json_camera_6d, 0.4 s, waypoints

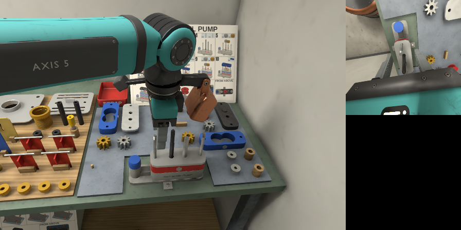R -33 47 531, -9 78 62, -18 -63 76, 55. Camera 512, 5 -78 -63
{"arm": {"position": [-0.033, 0.047, 0.531], "rotation": [-0.980, 0.038, -0.195, -0.175, -0.626, 0.760], "gripper": 0.055}}

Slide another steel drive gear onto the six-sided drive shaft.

{"arm": {"position": [-0.128, 0.027, 0.597], "rotation": [-0.964, 0.118, -0.237, -0.258, -0.615, 0.745], "gripper": 0.055}}
